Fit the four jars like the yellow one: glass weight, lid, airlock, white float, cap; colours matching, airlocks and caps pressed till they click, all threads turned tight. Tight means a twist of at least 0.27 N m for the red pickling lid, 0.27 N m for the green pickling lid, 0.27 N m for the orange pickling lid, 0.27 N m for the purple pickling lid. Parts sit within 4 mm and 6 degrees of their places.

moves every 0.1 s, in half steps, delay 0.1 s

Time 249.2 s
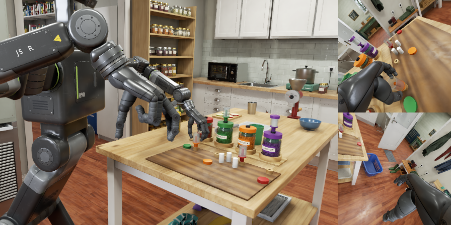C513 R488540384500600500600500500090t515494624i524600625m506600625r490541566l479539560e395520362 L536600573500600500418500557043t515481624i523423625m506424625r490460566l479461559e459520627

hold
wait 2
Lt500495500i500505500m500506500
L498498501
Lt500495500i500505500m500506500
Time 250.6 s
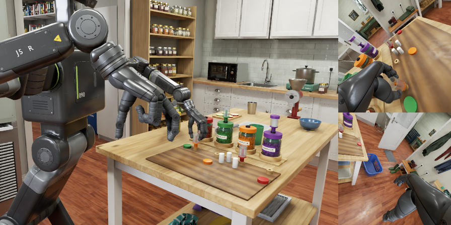C513 R488540384500600500600500500090t515494624i524600625m506600625r490541566l479539560e395520362 L536600573500600500417500557031t515480625i524434626m506433626r490460567l478461560e459520627

Lt502478495i499507498m500510497r500500497l501500497
Lt502476493i499510497m500511496
Lt501477493i498512496m500513495r500500497l501500497
L499492498m500514495r500500497l501500497
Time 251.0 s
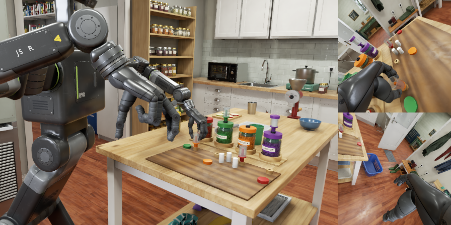C513 R488540384500600500600500500090t515494624i524600625m506600625r490541566l479539560e395520362 L536600573500600500417500556027t516476624i524434626m506434626r490460564l479461558e459520627

L502468499500498500500t502477494r500500497
L510440499500496500500t502476493r500500497l500500498
L531418500500492500500t502475493r500500497l500500498
L556410499500486500500t502474492l500500498
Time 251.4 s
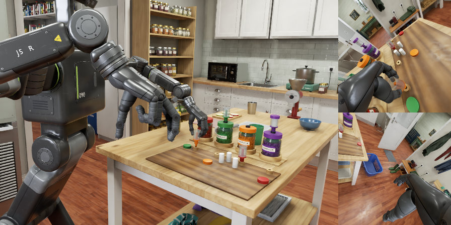C513 R488540384500600500600500500090t515494624i524600625m506600625r490541566l479539560e395520362 L538592573500600500416500555027t515476625i524435625m506435626r490460560l479461554e458519628

L582422498500482500500i498512497r500499497l500499498
L599440500500480500500
L608452500500478500500
L610454501500476500500e576480452
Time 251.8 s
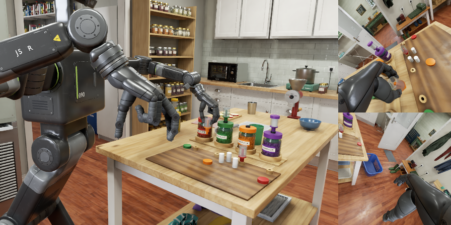C513 R488540384500600500600500500090t515494624i524600625m506600625r490541566l479539560e395520362 L552579573500600500411500545026t515476624i524435625m506435626r491459557l479460552e466517624

L610454499499478498500t503474492m499514494r499499499l500499499e575476447
L608452502501478498500e578474437
L606456502502478499500
L606454500502478499500r500498499l500499500
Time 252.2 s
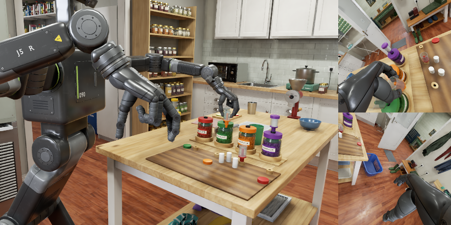C513 R489540384500600500600500500090t515494624i524600625m506600625r490541566l479539560e395520362 L578568573499600500404499529026t515476624i524434626m506435626r490459556l478459551e486512609

L598462500501480498500
L583472500501482498500
L552498502502488499500
L526516503
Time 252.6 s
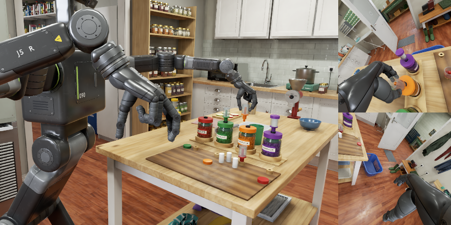C513 R489540384500600500600500500090t515494624i524600625m506600625r490541566l479539560e395520362 L597562573499600500401499515026t515476624i524434626m506435626r490457556l478458551e498511593

L507518504
hold
hold
hold
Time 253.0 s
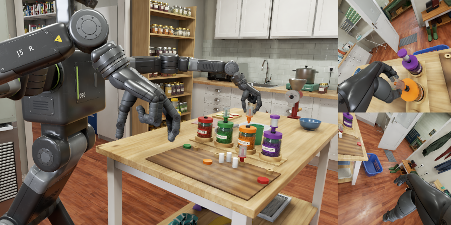C513 R489540384500600500600500500090t515494624i524600625m506600625r490541566l479539560e395520362 L599564573499600501401499514026t515476624i524434626m506435626r490457556l478458551e499512592

hold
hold
L496498501
hold
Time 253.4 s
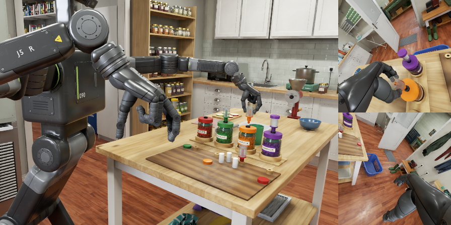C513 R489540384500600500600500500090t515494624i524600625m506600625r490541566l479539560e395520362 L599565573499600501401499514026t515476624i524434626m506435626r490457556l478458551e499513592

hold
hold
hold
L496502501498498499500
L497508503
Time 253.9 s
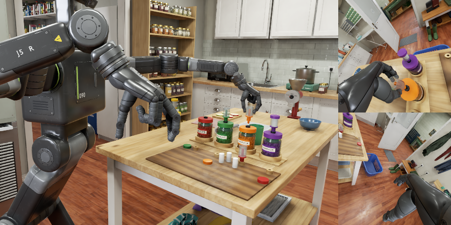C513 R489540384500600500600500500090t515494624i524600625m506600625r490541566l479539560e395520362 L599565573499600501401499514026t515476624i524434626m506435626r490457556l478458551e499512592

L497516505
L498520501499500498500
L498520499
L498516501
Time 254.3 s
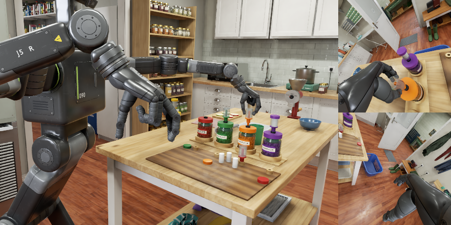C513 R489540384500600500600500500090t515494624i524600625m506600625r490541566l479539560e395520362 L599568573501600500401501514026t515476624i524434626m506435626r490457556l478458551e498515593

L498510501
L498506501
hold
Lt501475492i498513496m500513495
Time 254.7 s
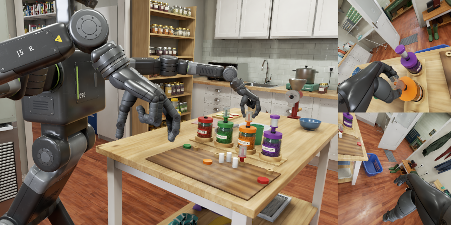C513 R489540384500600500600500500090t515494624i524600625m506600625r490541566l479539560e395520362 L599571574501600500401501514026t515476624i524434626m506435626r490457556l478458551e498515593

hold
hold
Lt504463486i498519493m500519492
Lt505455479i497523491m499523489
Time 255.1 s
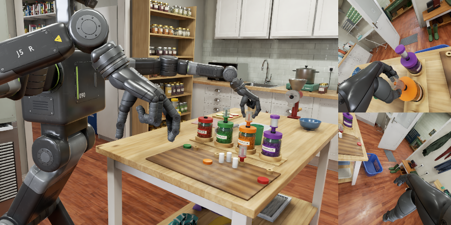C513 R489540384500600500600500500090t515494624i524600625m506600625r490541566l479539560e395520362 L599571574501600500401501514026t515476624i524435626m506435626r490457556l478458551e498516593

L496502501t506454478i497523490
L496506501t506453477i496524490m499524488
L498510501
L498514501
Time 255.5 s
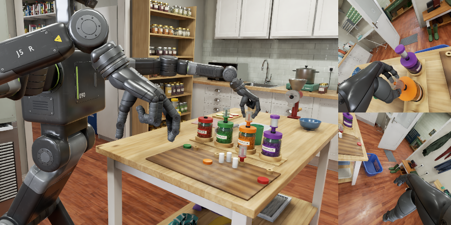C513 R489540384500600500600500500090t515494624i524600625m506600625r490541566l479539560e395520362 L599571574501600500401501514024t514475624i526436625m504436625r490457556l478458551e498516593

L498518499
L498522501t513454478m494526488
L499526502
L499530502t516454477m494527487
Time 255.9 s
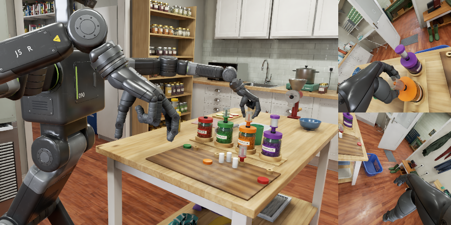C513 R488540384500600500600500500090t515494624i524600625m506600625r490541566l479539560e395520362 L599571573502600499401502513023t508474624i528438625m511434626r490457556l478458551e498516593

L499536502t512455478i492519492m494526488
L499538502
L499542502
L499546504e499512498
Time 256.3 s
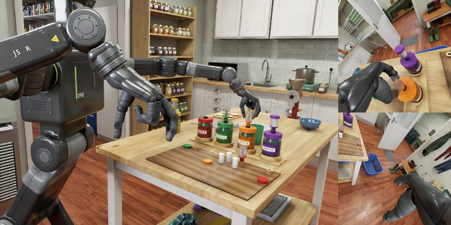C513 R488540384500600500600500500090t515494624i524600625m506600625r490541566l479539560e395520362 L599572573503600499401503513024t507474623i525438625m510434626r490457556l478458551e498517593

L505504503500500500500
L505502505
hold
hold
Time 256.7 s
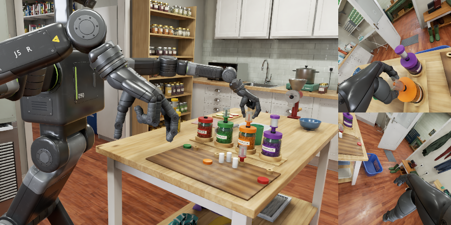C513 R488540384500600500600500500090t515494624i524600625m506600625r490541566l479539560e395520362 L599572573503600499401503513024t506475623i525438625m511434626r490457556l478458551e498516593

hold
hold
hold
Lt508472492i497512496m496515494
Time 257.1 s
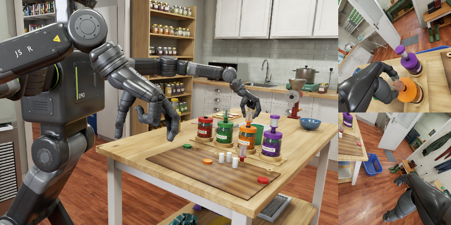C513 R488540384500600500600500500090t515494624i524600625m506600625r490541566l479539560e395520362 L599571573503600499401503513024t506475623i525438625m511434626r490457556l478458551e498516593

L501504502t501497500i500501500m500502500
L501502502t500501500i500499500m501499500
Lt501501500i500498500m502498500
L501500504t501500500i500497500m501497500
